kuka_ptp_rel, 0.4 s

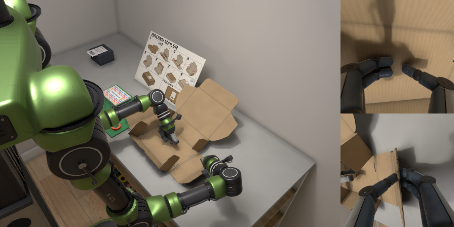R joints 10 7 85 69 -92 79, 548 -130 857, 22 47 -86, 4 -88 -47, 0, tips 0 -6 145, 12 8 146, -12 8 146. L joints -1 7 86 47 -87 93, 524 118 804, 6 -13 -99, 5 -99 13, 15, tips 0 17 129, 12 -15 131, -12 -15 130. Torso joints 661. Base. Camera 28 -652 1839, 40 62 -68, 84 -54 0

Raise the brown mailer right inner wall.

R: PTP_REL {A1 -3.47, A2 -0.83, A3 7.46, A4 -5.06, A5 0.44, A6 6.28}
L: GRIP(20.2)
L: SET_index({index_x 0.0, index_y -1.0, index_z -0.3})
